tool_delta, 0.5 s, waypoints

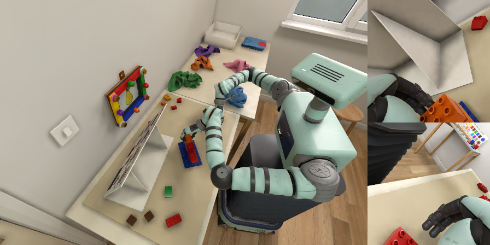R 257 809 700, 0 100 0, -8 0 -100, 41, tips 12 12 104, 18 66 105, 3 67 105. L 73 777 554, -2 100 2, 97 2 26, 26, tips 13 -20 104, 18 -59 105, 3 -59 105. Base. Camera 868, 5 76 65, 100 -6 0

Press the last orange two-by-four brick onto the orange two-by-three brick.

R499500500500500500499t500500500i500500500m500500500 L499501512499500500485t503472490i499520493m501510497 B500500500
